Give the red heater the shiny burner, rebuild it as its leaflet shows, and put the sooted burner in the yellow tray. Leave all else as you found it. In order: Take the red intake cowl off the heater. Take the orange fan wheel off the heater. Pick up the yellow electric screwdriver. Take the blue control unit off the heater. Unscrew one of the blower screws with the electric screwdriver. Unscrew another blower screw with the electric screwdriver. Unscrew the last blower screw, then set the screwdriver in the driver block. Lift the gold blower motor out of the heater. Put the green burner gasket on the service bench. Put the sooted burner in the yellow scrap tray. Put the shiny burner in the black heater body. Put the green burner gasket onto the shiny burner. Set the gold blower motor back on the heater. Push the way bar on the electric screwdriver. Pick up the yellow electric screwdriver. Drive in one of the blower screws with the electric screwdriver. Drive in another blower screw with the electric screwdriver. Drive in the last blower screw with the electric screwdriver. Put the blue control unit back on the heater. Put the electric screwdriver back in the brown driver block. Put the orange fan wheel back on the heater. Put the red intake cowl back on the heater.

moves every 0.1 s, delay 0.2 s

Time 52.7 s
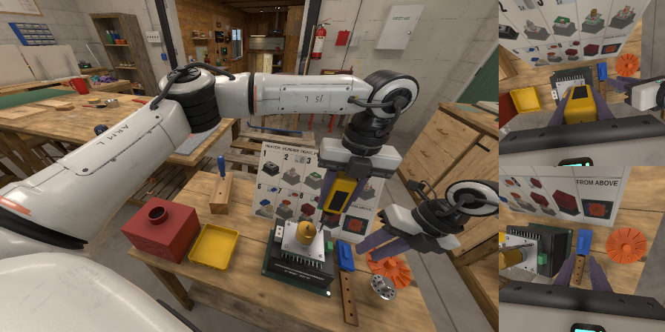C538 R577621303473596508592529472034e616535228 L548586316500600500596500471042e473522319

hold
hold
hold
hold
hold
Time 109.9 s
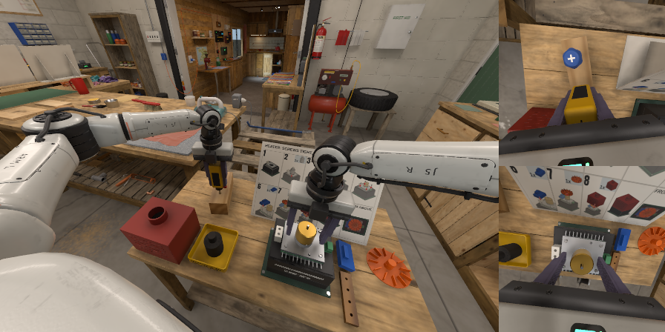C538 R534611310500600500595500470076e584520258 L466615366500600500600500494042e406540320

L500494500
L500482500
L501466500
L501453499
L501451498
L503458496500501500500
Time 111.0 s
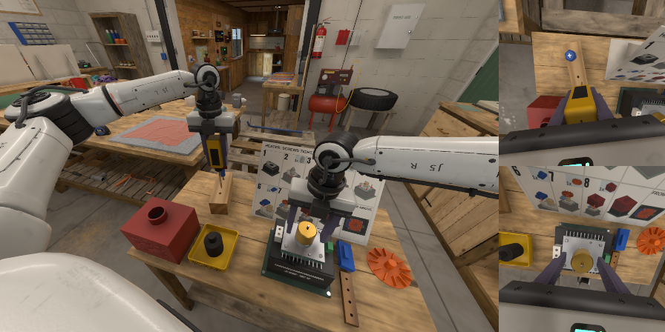C538 R534605310500600500595500470076e584516257 L472585359500600500600500490042e409529320

R509476500501500502460e509488489 L534493462500504500500
R519489500500500503460e515496488 L535494462500504500500
R529501500501500505466e524505485 L535495462499504499500
R536512501501500506500 L534495462499504499500
R540520501502499506500 L534495462500504500500
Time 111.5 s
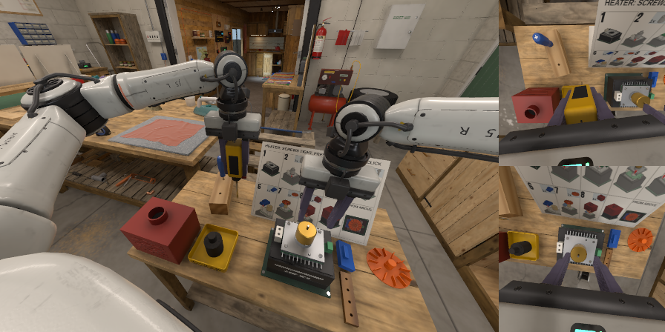C538 R540593310496600501595504470037e591513250 L490581339500600501598500482042e419526324

R540526501502499506500 L534495462500504500500e531490504
R538529501502500506500 L534495462499504500500e533488502
R535532501502500506500 L534495462499504500500
R532536500502500506500 L534495463500503499500
R526540501502500505500 L529496467500503499500
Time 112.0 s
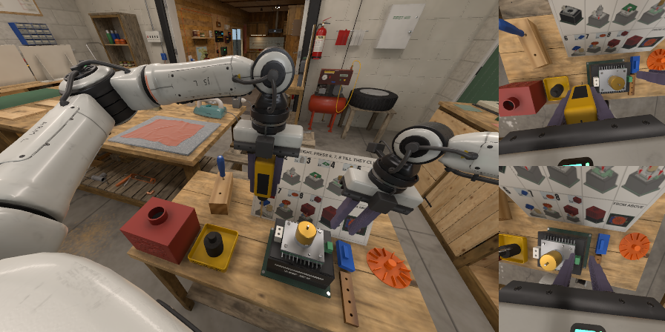C538 R559604311485599504594515471034e604522242 L507579320499600500597501476042e433521325

R519543501502500505500 L522497475
R512539501502500505500e505522496 L514497485499502500500
R506531501502500504500e503518497 L506498494
R501519501e501512499
R500508500e500505500 L499499500500500499500
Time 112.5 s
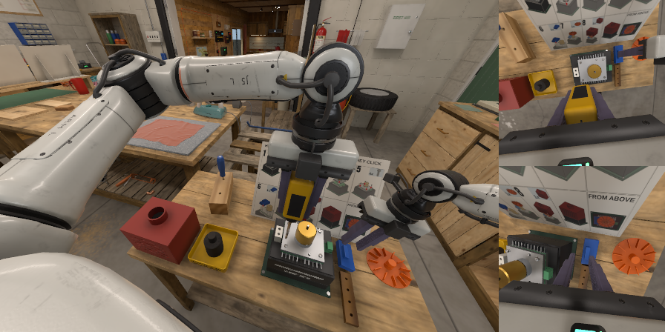C538 R572625311474596507592527472034e610537238 L521577305499600500596501471042e449518324

Re500499500
hold
hold
L500507501
L500513501
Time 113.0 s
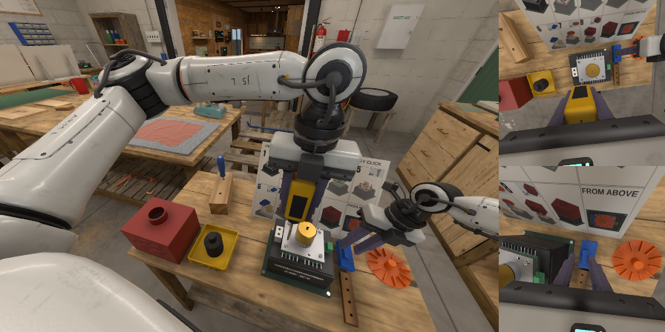C538 R573630311473596508592528472034e611540237 L521577304500600500596500471042e449519324

L500515501
L500514500
L500514500
L500514500
R500500500500500501500 L500512500
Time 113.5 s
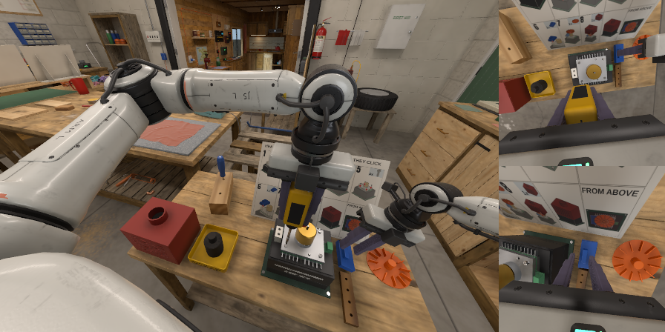C538 R573630311473596508592528472034e611540237 L521584305500600500596500471042e449522325

L500515500
hold
hold
hold
hold
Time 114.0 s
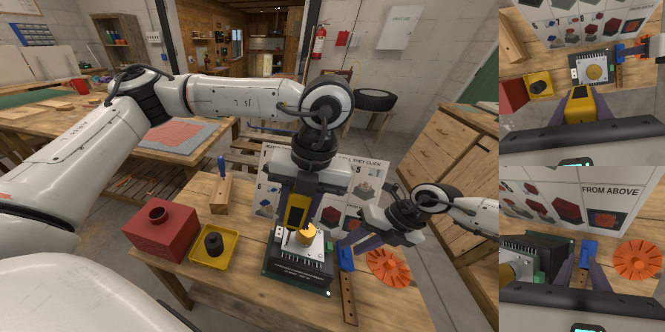C538 R573631311472596509592529472034e611541238 L521585305500600501596500471042e449523326

hold
hold
hold
hold
L500514501
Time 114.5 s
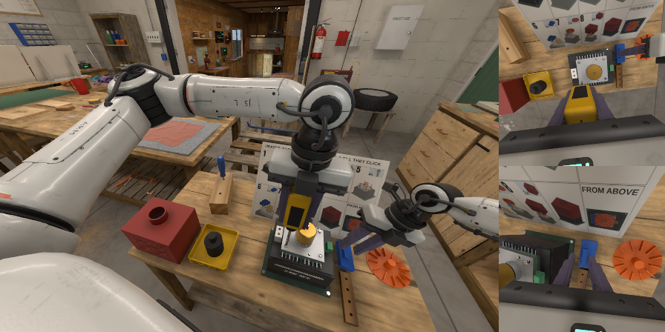C538 R573630311472596509592529472034e611541238 L521585305500600501596500471042e449523326

R500501501
hold
hold
hold
hold
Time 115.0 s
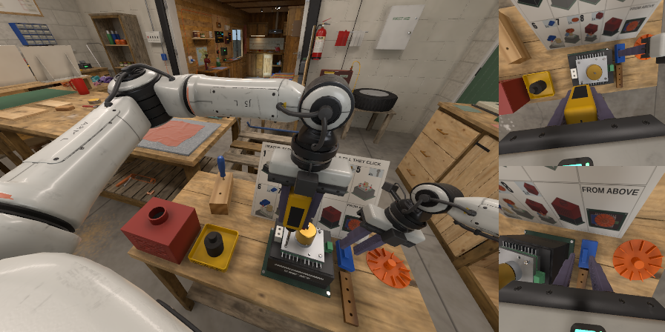C538 R573630311472596509592529472034e611541238 L521586305500600501596500471042e449523326

hold
hold
hold
hold
hold
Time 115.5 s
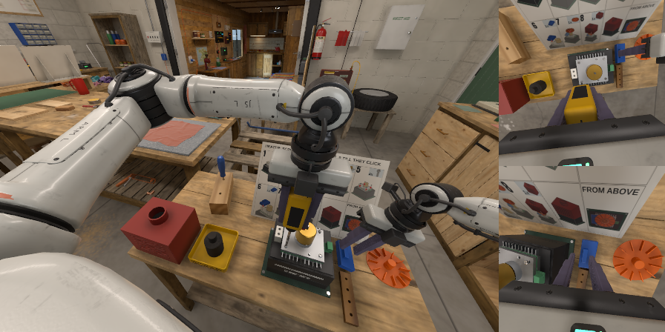C538 R572630311472596508592529472034e611541238 L521586305500600501596500471042e449523326

hold
hold
hold
hold
hold
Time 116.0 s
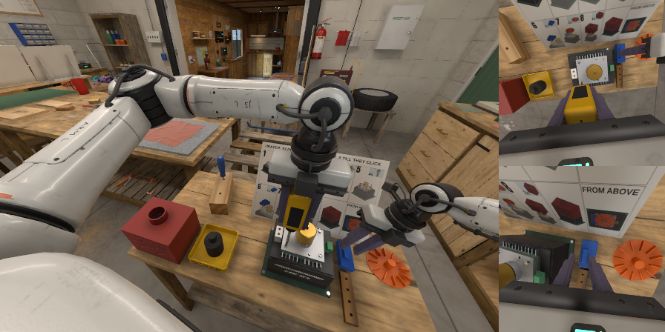C538 R572630311472596508592529472034e611541238 L521586305500600500596500471042e449523326

hold
hold
hold
hold
hold
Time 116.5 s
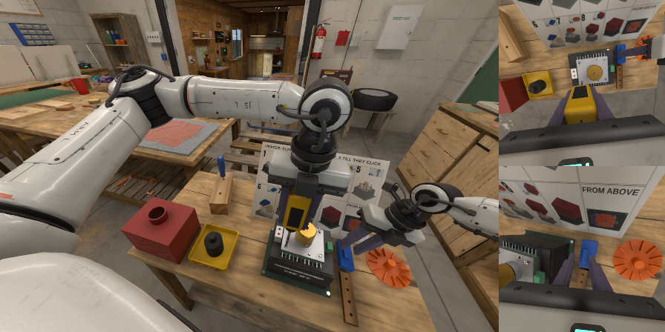C538 R572630311472596508592529472034e611541238 L521586305500600500596500473042e449523326

L500505500499501500500
L500499500500499500500
L500486500500499500500e498491498
L503474499e502485496
L520477490500502500500e521486493
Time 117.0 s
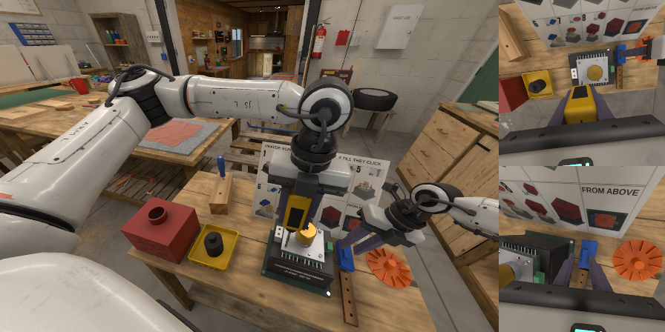C538 R572630311472596508592529472034e611541237 L521586305500600500596500474042e449523326

L538491482500504500500e540492490
L549499484e548497487
L548502490e545499485
L529505495
L509508499
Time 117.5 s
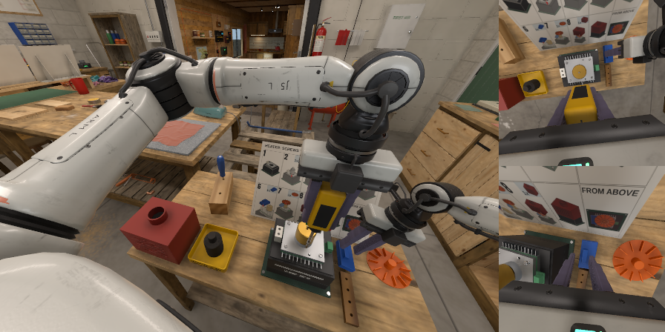C538 R572630311472596508592529472034e610540237 L538579299499600500596501471042e468518319

L500510501
L499511501
L500513500
L500514500
L500512500
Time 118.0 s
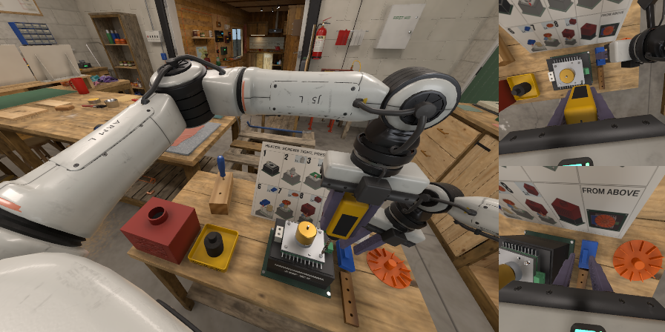C538 R572630311472596508592529472034e611540237 L543583298500600500596500471042e470520319

L500514500
L500515500
R501501501
hold
hold
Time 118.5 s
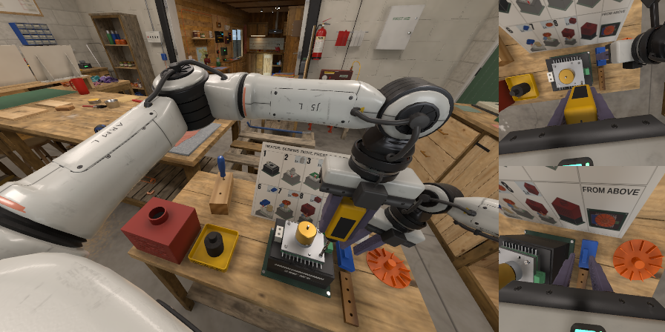C538 R573630311472596509592529472034e611541238 L543585299500600501596500471042e471521320

hold
hold
hold
hold
hold
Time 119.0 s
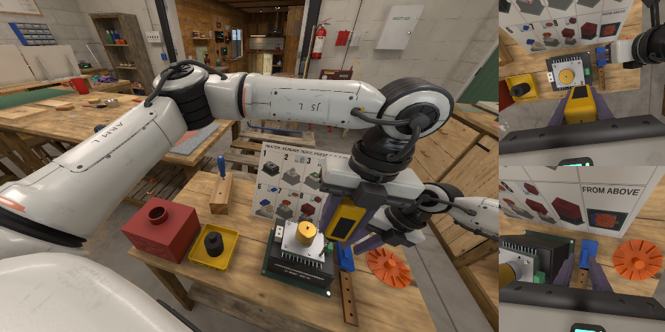C538 R573630311472596508592529472034e611541238 L543585298500600501596500471042e471521320

hold
hold
hold
hold
hold
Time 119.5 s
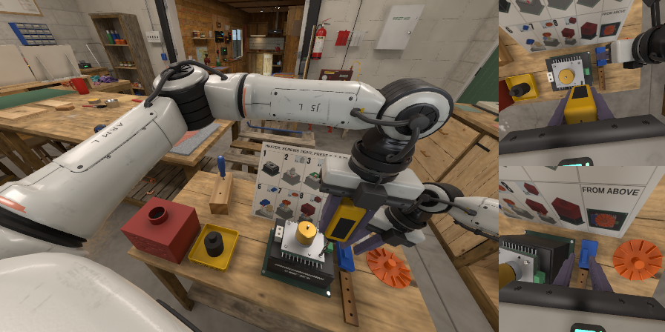C538 R573630311472596509592529472034e611541238 L543586298500600501596500471042e471521320

hold
hold
hold
hold
hold
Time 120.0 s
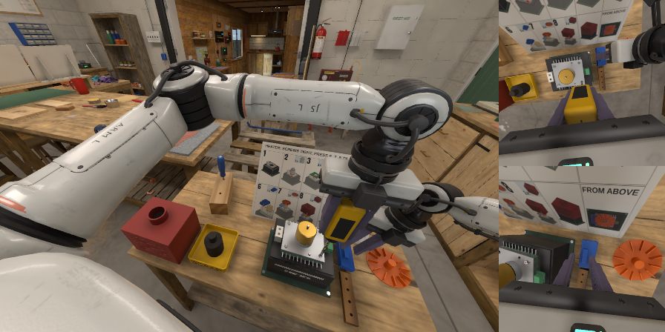C538 R573630311472596508592529472034e611541238 L543586298500600501596500471042e471521320

hold
hold
hold
hold
hold
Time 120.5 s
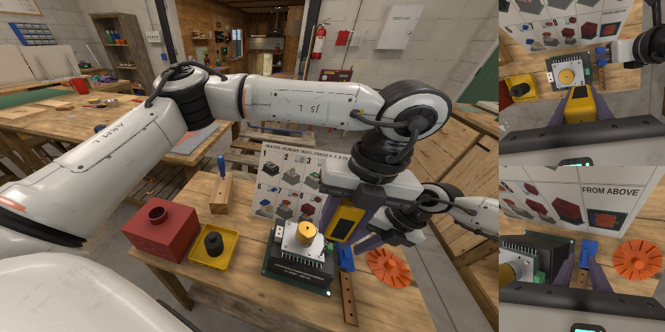C538 R573630311472596508592529472034e611541238 L543586298500600501596500471042e471521320

hold
hold
hold
hold
hold
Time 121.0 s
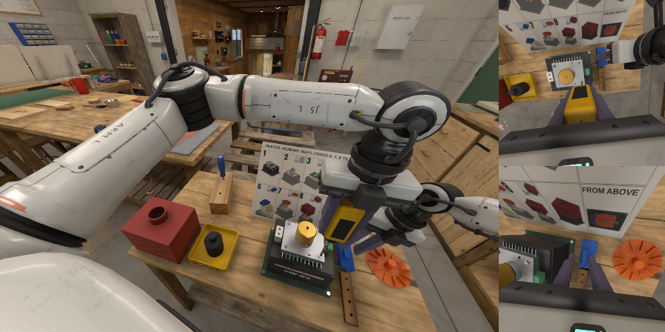C538 R573630311472596508592529472034e611541238 L543586298500600501596500473042e471522320

L500505500499501500500
L500499500499499500500
L500485500
L501473503
L505477516500502500500
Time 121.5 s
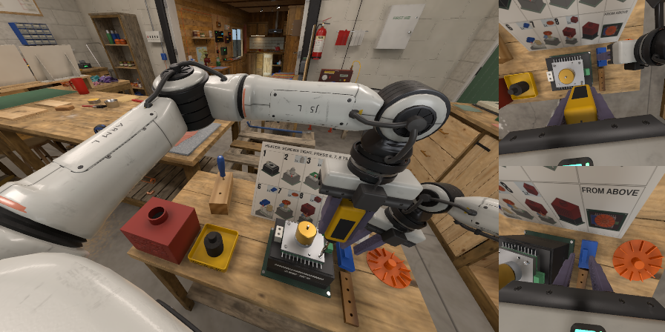C538 R572630311472596508592529472034e611540237 L542586298500600500597500474042e470520319

L509490531500504500500
L512499539
L511502537
L507505522
L502507507
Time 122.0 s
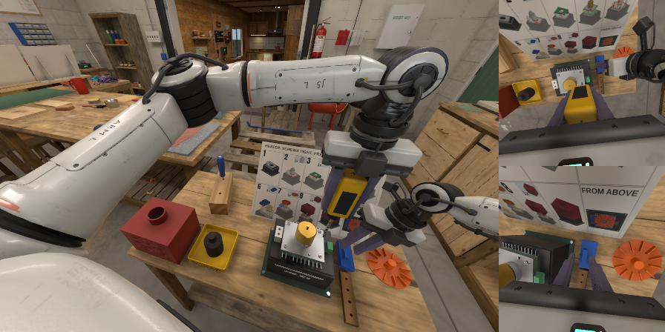C538 R572630311472596508592529472034e611540237 L546578310500600499596500471042e472520318

L500510500
L500511500501500500500
L500513500
L500514499
L500512500
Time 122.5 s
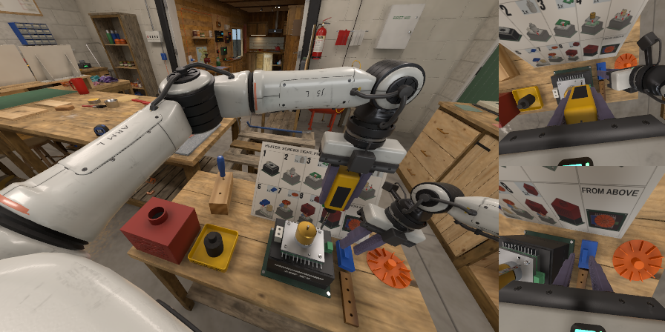C538 R572630311472596508592529472034e611540237 L548584316500600500596500471042e473523319

L500512500
hold
L500513500
hold
hold
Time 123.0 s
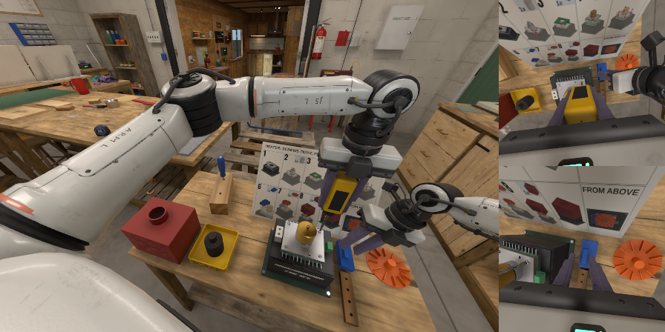C538 R573630311472596509592529472034e611541238 L548586316500600501596500471042e473524319

hold
hold
L500512500
hold
hold
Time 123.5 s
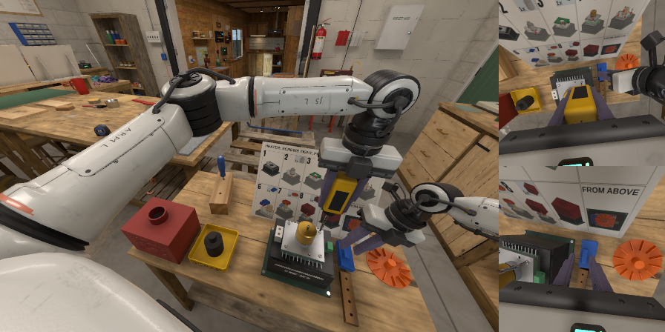C538 R573630311472596508592529472034e611541238 L548586316500600501596500471042e473524319

hold
hold
hold
hold
hold
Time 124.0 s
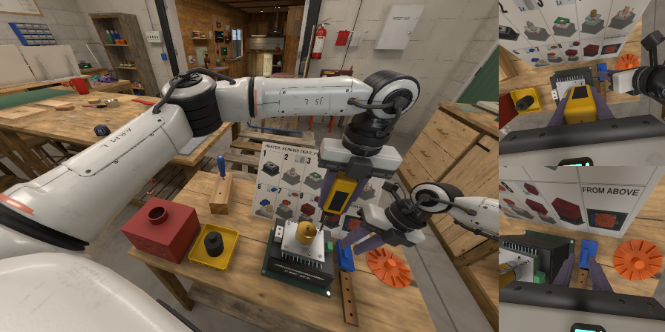C538 R573630311472596508592529472034e611541238 L548586316500600501596500471042e473524319

hold
hold
hold
hold
hold
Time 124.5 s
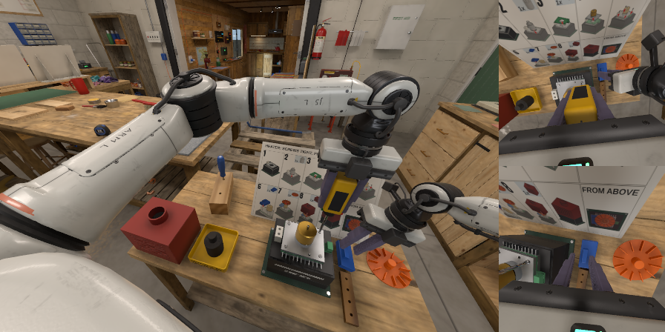C538 R573630311472596508592529472034e611541238 L548586316500600501596500471042e473524319

hold
hold
L500509500
hold
hold
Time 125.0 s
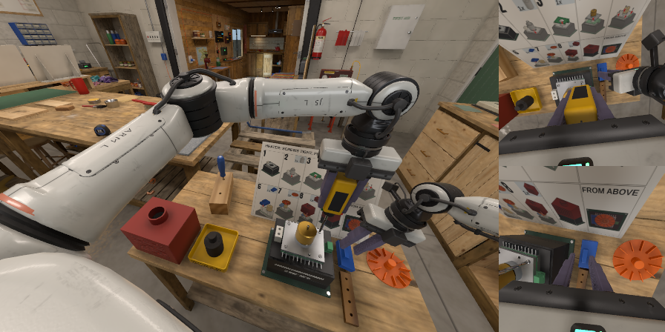C538 R573630311472596508592529472034e611541238 L548586316500600501596500471042e473524319

hold
hold
R500510501 L500504500499501500500
R500518501 L500497500499499500500
R500518500 L500485500
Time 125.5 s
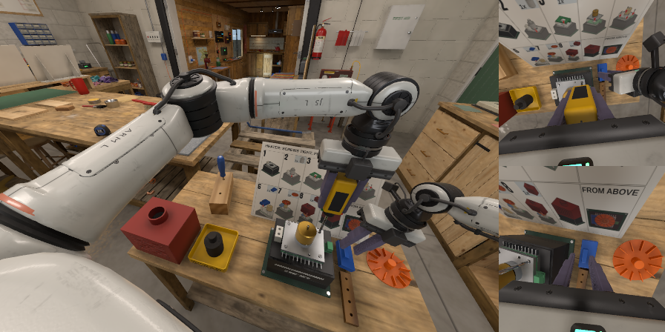C538 R573630311472596509592529472034e611541238 L548586316500600501596500473042e473524319

R500512499500500500466 L497472501
R500506499 L480477508500502500500
L461491517500503500500
L451499517e452498515
L452502510
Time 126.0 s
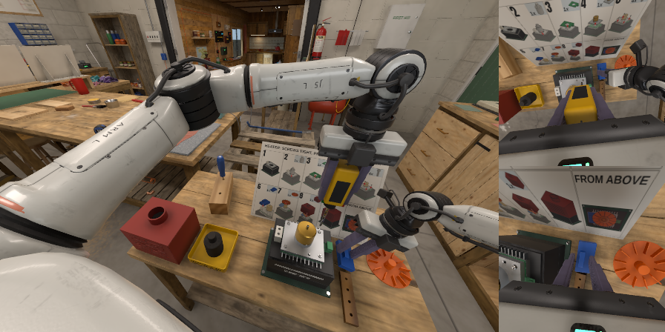C538 R572637311472596508592529472034e610544239 L544579317500600500596500473042e469521320

L471504503
L490507500
L500510500
L501512500
L500513500
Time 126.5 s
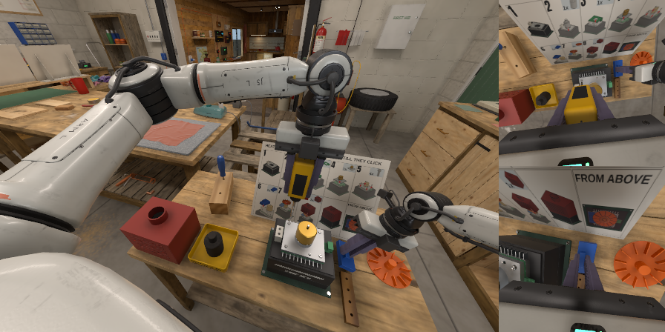C538 R572637311472596508592529472013e610544238 L526580322501600500596499471042e451521325

L500514500
L500511500
L500513499
hold
hold
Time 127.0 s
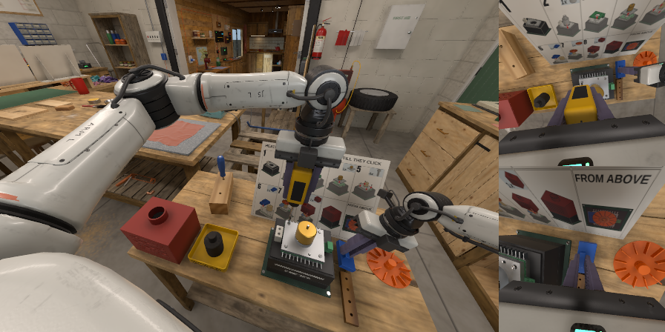C538 R572637311472596508592529472013e610544239 L527585322500600500596500471042e452524326

L500513500
hold
R501500502
L500513500
hold
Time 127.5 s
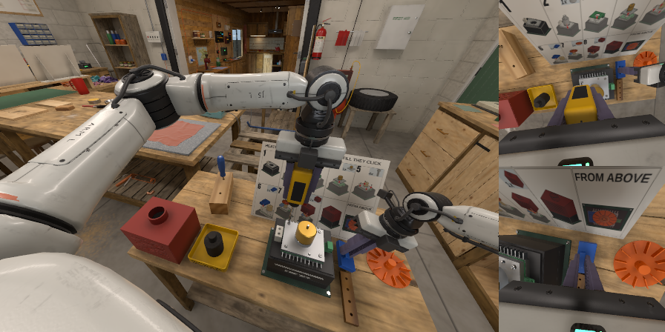C538 R572637311472596508592529472013e610545239 L527585322500600501596500471042e452524326

R500501501
hold
hold
hold
hold
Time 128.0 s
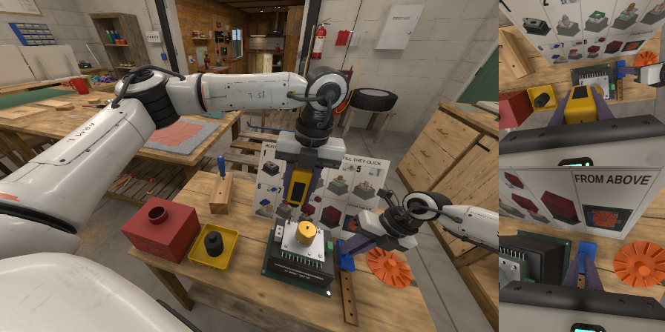C538 R573637311472596508592529472013e610545239 L527585322500600501596500471042e452524326

hold
hold
hold
hold
hold
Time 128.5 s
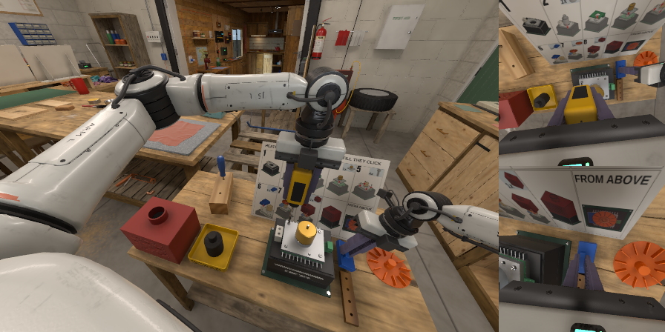C538 R573637311472596508592529472013e610545239 L527586322500600501596500471042e452524326

hold
hold
hold
hold
hold
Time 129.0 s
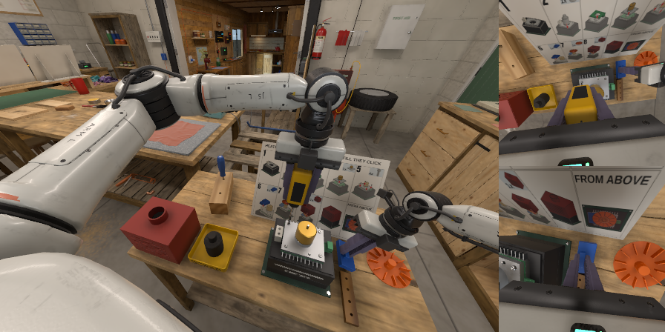C538 R573637311472596508592529472013e610545239 L527586322500600501596500471042e452524326

hold
hold
hold
hold
hold
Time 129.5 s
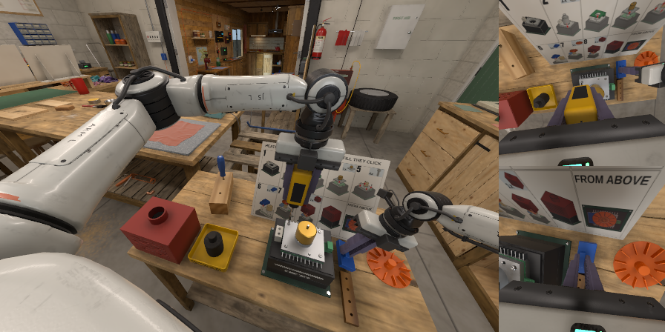C538 R573637311472596508592529472013e610545239 L526586322500600500596500472042e452524326

hold
hold
hold
hold
R500488501500500499500 L500504500499501500500
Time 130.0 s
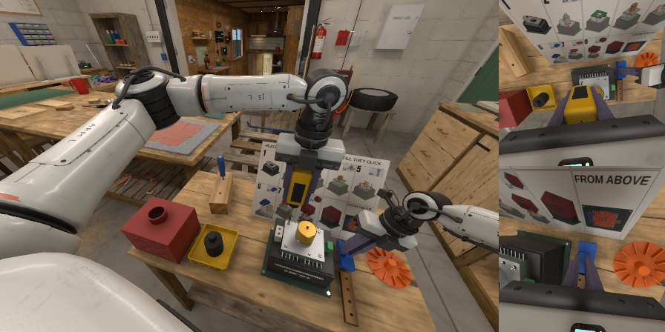C538 R573637311472596508592529472013e610545239 L526586322500600500596500473042e452524326

R500474501500500498500 L500498500500499500500
R499461500499500497500e501474498 L500487500
R496454499498500497500e498470501 L499476500
R492450500498500496500 L495475503
R488452501499500496500 L489483508500499500500
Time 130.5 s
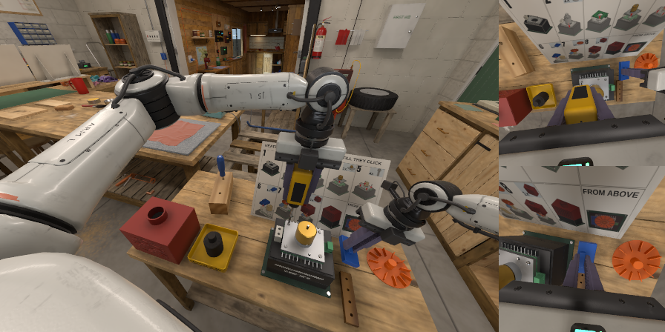C538 R572627311475596508592526472013e610538237 L526585322500600500597501474042e451523325

R484453501499500496500 L478492517499497500500
R479455501498500497500 L468500523500496500500
R473458502498500497500e483474512 L461507527500496500500
R468463503499500496500e480474513 L459511529500496500500
R463468503499500496500e476477516 L459513530500496500500
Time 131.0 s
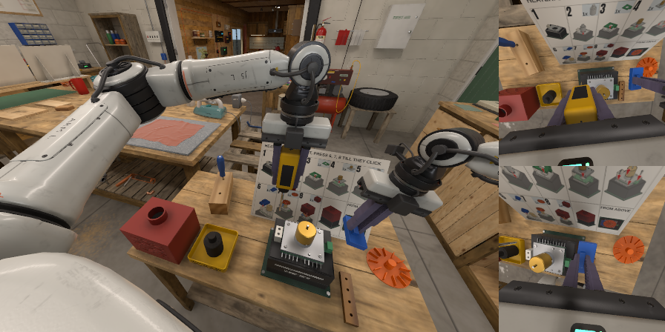C538 R565601312482598506594519471013e606523239 L517577329500600500597500478042e443521326

R459473502498500496500 L459513530500497501500
R456479503499500496500 L458513530500497501500
R454485503499499497500 L458513530500496500500e469508494
R454492503499500497500 L459513530501496500500e472506493
R457501504499500497500 L460512530501496500500e475508493
